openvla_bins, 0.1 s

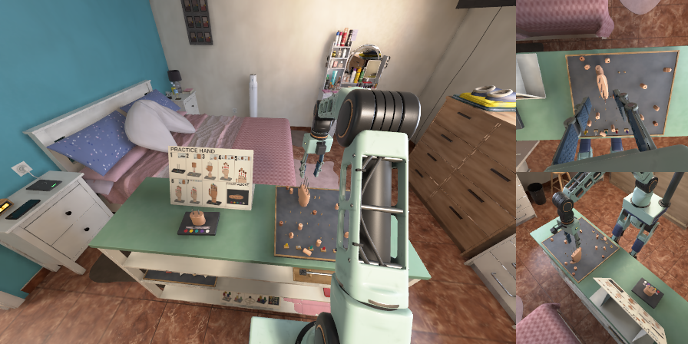R 230 3 788, -1 77 64, 99 -8 11, 52. Base. Camera 1543, 0 -76 -65

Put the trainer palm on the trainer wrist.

128 133 131 129 129 127 96 128 128 128
